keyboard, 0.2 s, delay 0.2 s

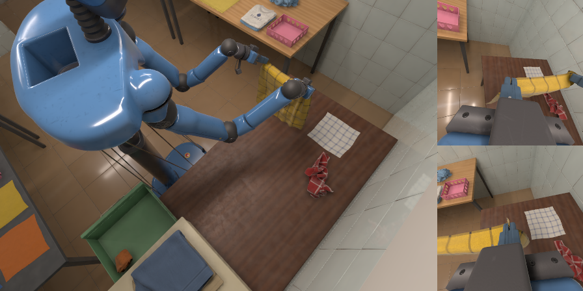R 347 859 681, 55 64 53, 70 0 -72, 2. L 163 860 870, 79 58 19, 40 -27 -87, 2. Base. Camera 1232, -8 90 42, 100 8 0

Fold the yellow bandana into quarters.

R> a7 f11 w1 j1 L> a7 f7 w1 z3
